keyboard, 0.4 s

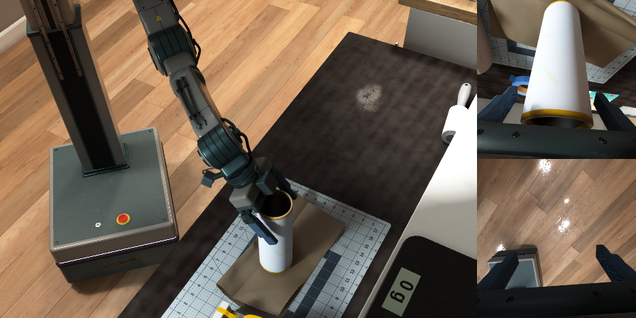R -908 873 594, 0 100 0, -98 0 -22, 110. L 24 963 691, 53 82 -22, 38 0 92, 108. Camera 1141, -5 75 66, 100 6 0

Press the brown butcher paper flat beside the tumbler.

L> a12 r18 w5
